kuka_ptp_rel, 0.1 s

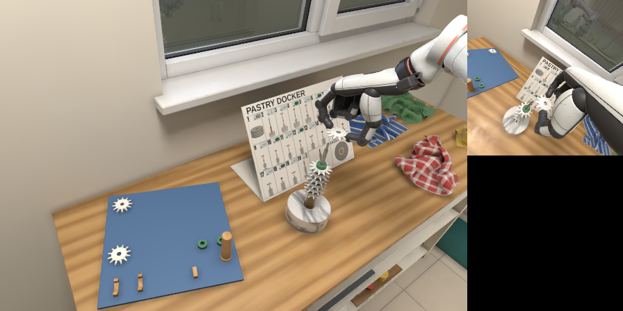R joints 37 22 75 13 82 -87, 637 -261 291, -2 11 -99, 95 33 2, 23, tips 24 36 154, 24 97 156, 9 63 90, -14 60 80, -31 59 72. Torso joints 453. Base. Camera 165 193 725, 71 -28 -65, -33 -94 4

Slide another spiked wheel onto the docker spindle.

PTP_REL {A1 -0.50, A2 -1.19, A3 1.77, A4 0.39, A5 -0.95, A6 0.40}
GRIP(7.7)
